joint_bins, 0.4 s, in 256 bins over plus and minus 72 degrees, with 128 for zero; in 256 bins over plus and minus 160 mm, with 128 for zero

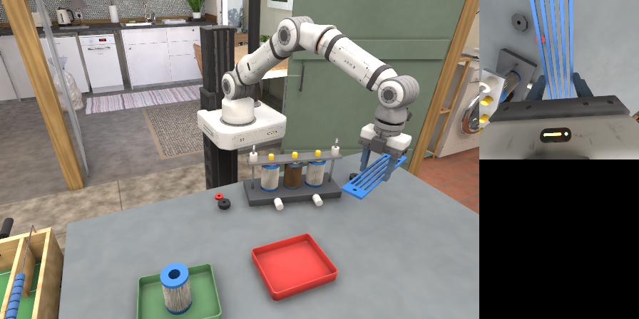R joints -6 48 60 0 72 -100, 741 73 134, -1 -1 -100, 96 29 -1, 55. Torso joints 494. Camera 1187 -577 583, -76 40 -51, 46 89 0

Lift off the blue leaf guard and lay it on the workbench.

125 145 116 128 123 116 106 128
